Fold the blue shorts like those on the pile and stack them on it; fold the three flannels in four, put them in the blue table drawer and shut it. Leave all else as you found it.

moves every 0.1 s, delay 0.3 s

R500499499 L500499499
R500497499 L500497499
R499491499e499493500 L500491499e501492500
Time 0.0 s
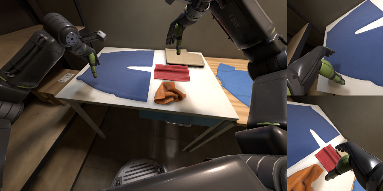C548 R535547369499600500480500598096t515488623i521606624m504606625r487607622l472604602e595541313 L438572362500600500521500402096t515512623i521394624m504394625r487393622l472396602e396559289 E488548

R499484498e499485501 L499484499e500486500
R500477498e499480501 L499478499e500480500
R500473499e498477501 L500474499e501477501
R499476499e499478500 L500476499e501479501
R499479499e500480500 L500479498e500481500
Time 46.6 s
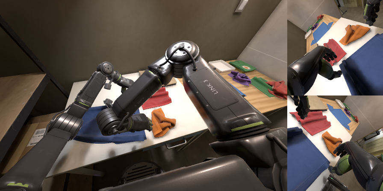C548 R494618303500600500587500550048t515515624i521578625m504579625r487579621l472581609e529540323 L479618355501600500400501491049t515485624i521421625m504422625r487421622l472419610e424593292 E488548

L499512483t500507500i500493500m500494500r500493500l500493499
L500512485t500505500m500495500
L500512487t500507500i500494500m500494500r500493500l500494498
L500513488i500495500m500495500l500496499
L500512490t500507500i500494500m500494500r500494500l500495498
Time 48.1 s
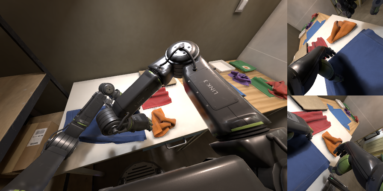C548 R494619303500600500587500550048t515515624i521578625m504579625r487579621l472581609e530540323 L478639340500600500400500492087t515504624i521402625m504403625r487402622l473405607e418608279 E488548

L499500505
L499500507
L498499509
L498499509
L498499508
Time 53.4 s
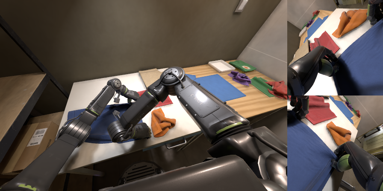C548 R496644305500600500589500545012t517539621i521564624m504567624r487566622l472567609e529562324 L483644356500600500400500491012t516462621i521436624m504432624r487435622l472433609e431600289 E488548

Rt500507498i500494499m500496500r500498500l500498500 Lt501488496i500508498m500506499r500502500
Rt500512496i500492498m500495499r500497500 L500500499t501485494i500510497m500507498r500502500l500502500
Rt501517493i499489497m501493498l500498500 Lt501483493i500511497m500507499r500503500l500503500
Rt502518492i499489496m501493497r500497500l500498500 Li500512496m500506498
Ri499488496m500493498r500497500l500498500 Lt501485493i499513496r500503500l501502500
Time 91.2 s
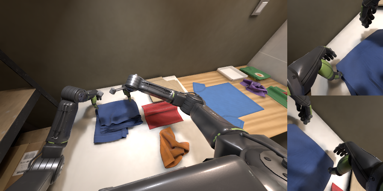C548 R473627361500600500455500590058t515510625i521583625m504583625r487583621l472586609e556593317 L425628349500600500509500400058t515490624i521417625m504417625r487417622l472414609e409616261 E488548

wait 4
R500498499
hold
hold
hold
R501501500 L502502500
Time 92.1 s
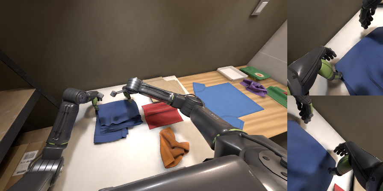C548 R473630361500600500455500590060t515509625i521584625m504584625r487585621l472587609e556595316 L425630349500600500508500400059t515490624i521416625m503416625r487415622l473413609e409617260 E488548

R501504500 L503504501
R502508501 L504507501500501500500
R502510501500499500500 L504509501
R502511500 L504511501500501500500
R501512500 L504512500
R501513500 L502513499
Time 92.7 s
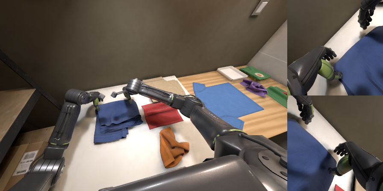C548 R473633362500600500455500589060t515509625i521584625m504584625r487585621l472587609e556596316 L426633350500600500507500400059t515490624i521416625m503416625r487415622l473413609e409617260 E488548

R501512499501499501500 L501513499
R501512499 L500512499
R501511500500500500500 L501510499
R500508499 L501508500
R500506499e500499500 L500507500
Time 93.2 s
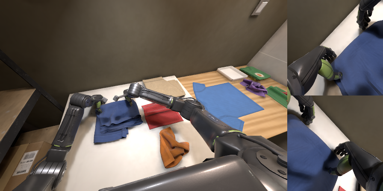C548 R473641362500600500454500589060t515509625i521584625m504584625r487585621l472587609e557599314 L427641350500600500506500400060t515490624i521416625m503416625r487415622l473413609e411619257 E488548

R501506499 L500505499
Rt501500500
hold
Rt502500500
Rt501501500r500496500l500496500 Li500501500r500504500l500504500
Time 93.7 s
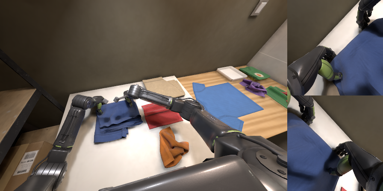C548 R473643363500600500454500589060t514509624i521585625m504584625r487585621l472587609e556599315 L427643351500600500506500400061t515492624i521416625m503416625r487415622l473413609e411620258 E488548

Rt501510500i499496500m500498500r500494500l500494500 Lt500493500i500504500m501502500r500506500l500506500
Rt502519499i499491500m500495500 Lt500496500i500503500m501503500r500502500l500502500
Rt502525497i500488499m500493499l500497500 Lt501490500i500504500r500503500l500503500
Rt502527495i500488498m500492498r500497500l500497500 Lt500495500i500503500m500504500r500501500l500501500
Rt502519496i500491498m500492499r500494500l500494500 Li500502500m500501500r500504500l500504500
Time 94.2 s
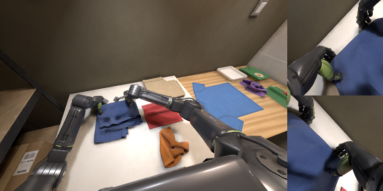C548 R473643363500600499454501589057t514510624i521582625m504583625r487580621l472582609e556599315 L427643351500600499506499400059t515491624i521418625m504417625r487420622l473418609e411620258 E488548

Rt501507499i500495499r500492500l500492500 Lt501484499i500507500m500504500r500504500l500504500
Rt500499502i500497501m500496501r500492500l500493500 Lt502473496i499512499m500506499r500504500
Rt500496502i500499501m500498501l500495500 Lt502472495i499512498m500507498r500503500l500502500
Rt500496502m500500501r500498500l500498500 Lt502475495i500512498m500508499r500505500l500505500
Rt500492502i500502500m500502500r500502500l500503500 Lt501490498i500507499m500506500r500507500l500507500
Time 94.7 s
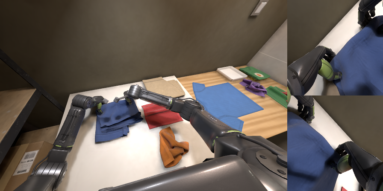C548 R473643363500600500454500589024t515532621i521570624m504572624r487572621l472573609e556599314 L427643351500600499506499400048t515486624i521425625m504422625r487424622l473422609e411620258 E488548

Rt500489502i500504500m500504500r500506500l500506500 Lt501499501i500504500r500507500l500507500
Rt500488502i500505500r500506500l500507500 Lt500504502m500503500r500506500l500506500
Rt500487502 Lt500505502i500502500r500505500l500504500
Rt500486502 Lt500506502i500501500r500504500l500503500
Rt499485502 Lt500506502m500501501l500503500
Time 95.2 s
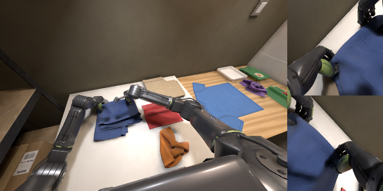C548 R473643363500600500454500589031t515528623i521574625m504575625r487574622l472576609e556599314 L427644351500600500506500400018t515465621i521434625m504431624r487433622l473432609e411620257 E488548

Rt500485502 Lt500506502
Rt500498501r500495500l501494500 Lt500506502i500500501m500500501l499500500
Rt501508500i500496500m500498500 Lt500508502i500497501m500498500r500496500l500495500
Rt501515497i500492499m500496499 Lt500510502i500495500m500496500r500492500l500491500
Rt502518496i500491499m500495499 Li500495500m500496500r500492500l500491500
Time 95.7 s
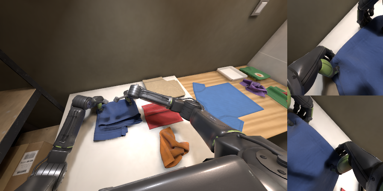C548 R473643363500600500454500589038t515522624i521575625m504575625r487574622l472577609e556599314 L427643351500600500506500400020t515468623i521434625m504433625r487437622l472436609e411620257 E488548

Rt502512497m500496499r500498500l500498500 Lt500510502
Rt501504500i500498500m500498500r500497500l500497500 Lt500511502l500498500
Rt500499501r500496500l500497500 Lt500511501r500499500
Rt500498501i499500500l500497500 Lt501511501
Rt500498501 Lt501500501i500502500m500501500r500506500l500507500
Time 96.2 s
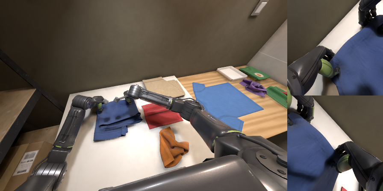C548 R473643363500600500454500589020t515534622i521568625m504570624r487570622l473571609e556599314 L427643351500600500506500400029t515473624i521428626m504428625r487428622l472425609e411620257 E488548

Rt500497501 Lt501492499i500505499m500502499
Ri501500500 Lt501486497i500508498m500504499
Rt500496501 Lt501484496i500507498m500504499
Rt501502500i500498500m500499500 Lt502480494i500509498m500505499r500501500
Rt501510498i500493499m500497500 Lt502483494i500509498m500505499r500502500l500501500
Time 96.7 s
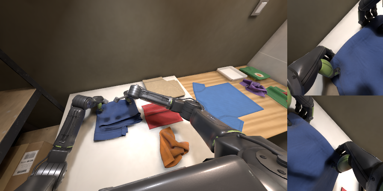C548 R473643363500600500454500589022t515533622i520569625m504570624r487566622l473568609e556599314 L427643351500600500506500400024t515471623i521433625m504430625r487433622l472432609e411620257 E488548

Rt502518494i499489497m500495499 Lt502489496r500503500l500502500
Rt502517495m500495499r500498500l500499500 Lt501496499i500506499r500503500l500503500
Rt502516494i500490497m501494498r500497500l500498500 Lt501495499i500507499m500503500r500503500
Rt502513495i500490498m501494499l500497500 Lt501493498i499508498m500504499l500502500
Rt502513494i500489497r500498500 Lt501489496i499510497m500505499r500502500l500502500
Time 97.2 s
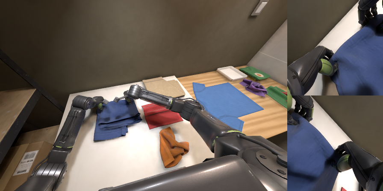C548 R473643363500600500454500589009t516542620i520565624m504566624r487566622l473568609e556599314 L427644351500600500506500400007t516458620i521436624m504435624r487436622l472434609e411620257 E488548

Rt502514494i500489497m500495499r500497500l500498500 Lt502485494i499513496m500506498r500502500
Rt502515493i500488496m500494498l500498500 Lt502484493m500506498l500502500
Rr500497500 Li500513496m500506498r500502499
Rt501516493i499488496 Lt502484493i500514496m500507498
Rl500499500 Lr500502500l501501500
Ri499487496 Li499515495m500507498r500502500l501502500
Rm500494498r501498499 Lt502483493
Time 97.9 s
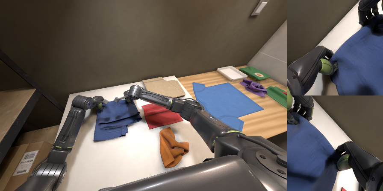C548 R473643363500600500454500589005t517544620i521563624m504563624r487562622l473563609e557599314 L427644351500600500506500400004t516456620i521437625m504437624r487440622l472438609e411620256 E488548

Lt502483492i499516495m500507497r500502500
Rt502516493l500499500 Lm500508497l500501500
Ri500486496m500494498r500498500 Lr500502500
Lm501508497l500501500
Rt502517492m500493498 Lt502482491i499517494
R502502499r500497499l500499500 L500501498r501502499
R502497498i499486495 L500496498
R502492497 L500490497
R502485497 L500483496m500508497r500501500l500501500
R502479496r500498500 L501478496
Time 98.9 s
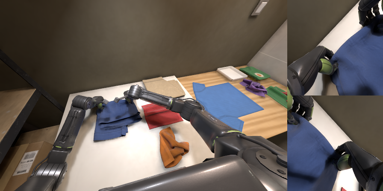C548 R473643363500600500454500589004t517544621i521563625m504562624r487561622l472561609e557599314 L427643351500600500506500400003t516456621i521437625m504438625r488442622l473441609e411620257 E488548

R503475494501500500500 L502475494501500501500
R503473493502500501500t501518492 L502473493502500501500r500501500
R503472491502500502500i499485495m500494498 L502473491503500500500
R503473490502500501500 L503474490503500500500
R503476490502500501500t502519491l500499500 L503476490502500500500
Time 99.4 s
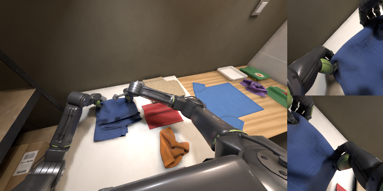C548 R474634360500600501454499589004t517543621i521563625m504561624r487559622l472560609e558597315 L428634348499600501506501400003t516456621i521438625m504439625r488443622l473442609e410618258 E488548

R503479490502500501500m501493497r500498499 L503478490502500500500
R503483491502500501500e504494503 L503482491502500500500
R503487493 L502487493
R502492496i499484495 L501492496501500500500
hold
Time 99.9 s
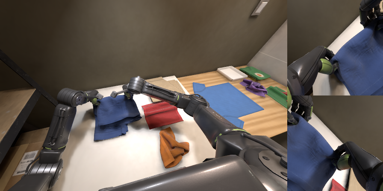C548 R475620355497600506454494589003t517544621i521563625m504561624r487559622l472560609e561594317 L429620343500600506506506400003t516456621i521438625m504439625r488444622l473442609e408617258 E488548

hold
Rm500493498r501498500l500499500
Rt502520491 L501499499
Rm500492497
Ri500484494r500498499
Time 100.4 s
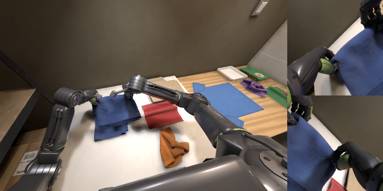C548 R475618354497600506454494589003t517543621i521563625m505561624r487559622l472559609e561593317 L429619342500600507506507400003t516456621i521438625m504439625r488444622l473442609e407617258 E488548

Ri500483494r500497499l500499500
Rt502521490
hold
R501499499m500492497
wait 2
R501494499501500501500 L501494499
R501486499502500501500 L501486499501500500500
R501479499502500501500 L501479499503500500500
R501475499502500501500 L501475499503500500500
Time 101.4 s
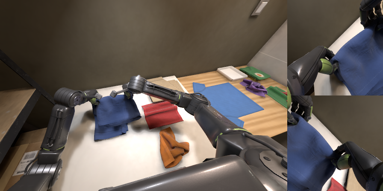C548 R476619354497600506454494589003t517543622i522563626m504561625r487557622l472558609e561593317 L429619342500600507506507400003t516456621i521438625m504439625r488444622l473442609e407617258 E488548

R502471499503500502500 L501472499503500501500
R502468499503500502500 L502469499503500501500
R503466500504500502500 L502466499504500500500
R503465500504500502500 L503465499504500500500t503481491
R504465499504500502500e500483507 L503465499504500500500
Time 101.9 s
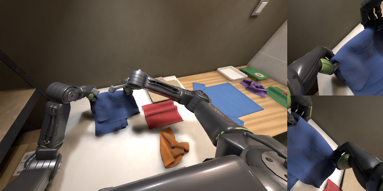C548 R476606354494599510454488588003t517543622i522563626m504561625r487557622l472558609e561588320 L429606342499599512506512401003t516456621i521438625m504439625r488444622l473442609e407613264 E488548

R504466499504500502500e501483507 L504465499505501500500
R505469500504500502500e501486505 L505468499505501501500i499517494
R505473501504500502500e502490503 L505473499505500501500
R507476503504500502500e505491502 L507476502505499500500m501508497
R510479506504500502500e508493501 L510479505504499500500
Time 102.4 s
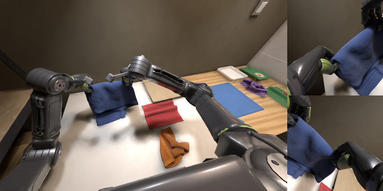C548 R477587355491598518455480587003t517543622i522563626m504561625r487557622l472558609e562579323 L431588343499598520505520402003t516456621i521438625m504439625r488444622l473442609e406605273 E488548

R513481511503499502500e512492501 L514481509503499500500
R517483516502499502500 L517482514503499500500
R521483520503499502500 L521483519503499501500
R524484524503499502500 L524483522503499501500
R526486527502499501500 L526485525503499500500e513482518
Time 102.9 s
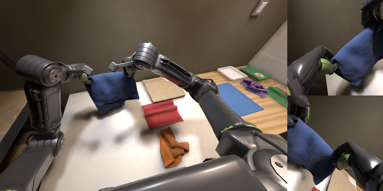C548 R481577358488596524455473585003t517544622i522563626m504561625r487557622l472558609e565576323 L435577345498596527506527404003t516456621i520438625m504439625r488444622l473442609e409601280 E488548

R527488528503499501500 L527487527503499500500e505477516
R527489529 L527489528503499500500e501474515
R527492529502500501500 L528491528503500500500e502474514
R526492529503500502500 L527492527503500500500e504474513
R525494527 L526494525503499500500e505474512
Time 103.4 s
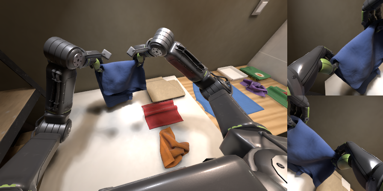C548 R496569374484595528454468583003t517544622i522563626m504561625r487557622l472558609e577572321 L449569360497595532508532406003t516456621i520438625m504439625r488444622l473442609e415587292 E488548

R523496525502499501500 L524495524503499500500e504475510
R520496523502499501500 L521496522e510482509
R518497519 L518497518502500499500e516491508
R515498516502500501500 L515499515502500499500e517495507
R509498510 L509499509r500501500e510497504
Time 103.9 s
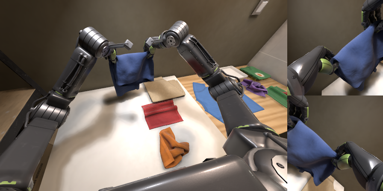C548 R508566388482593531454464581003t517544622i522563626m504561625r487557622l472558609e582571319 L462566374495594535509535407002t516456621i520438625m504439625r488444622l473442609e418576297 E488548

L503498502
L499498499
R498498498
hold
hold
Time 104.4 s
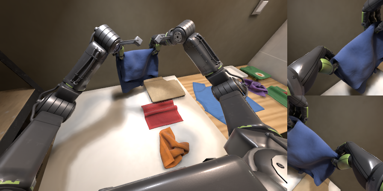C549 R515566396481593533454462580003t517544622i522563626m504561625r487557622l472558609e584571318 L469566381496593537509537408002t516456621i520438625m504439625r488444622l473442609e423572300 E488548

R500499498
R499499498 L499498498
hold
L498498498
R499498498
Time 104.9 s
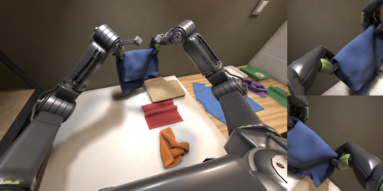C548 R515566396481593533454462580003t517544622i522563626m504561625r487557622l472558609e584571318 L469566382496593537509537408002t516456621i520438625m504439625r488444622l473442609e424572300 E488548

hold
hold
hold
R499498498 B502496499
B505485498
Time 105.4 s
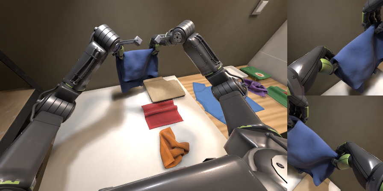C548 R515566396481593533454462580003t517544622i522563626m504561625r487557622l472558609e584571318 L469566381496593537509537408002t516456621i520438625m504439625r488444622l473442609e424572300 E488548

B510472496
B514461494
L508500502500500501500 B517454492
B518450492
B518449492
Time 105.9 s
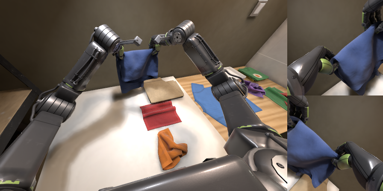C548 R515565397482593533454462580003t517544622i522563626m504561625r487557622l472558609e589571321 L470566382497593537510537408002t516456621i520438625m504439625r488444622l473442609e429572303 E488548

B516453493
B514461494
B510471496
B506483497
R495497496500500499500
